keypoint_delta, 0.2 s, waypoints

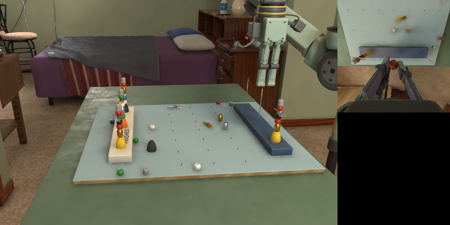R 241 204 760, 0 100 0, -9 0 100, 19. Base. Camera 355, 0 37 93, 100 0 0

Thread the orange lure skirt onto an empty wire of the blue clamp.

R500505500500500504500500496 B500500500
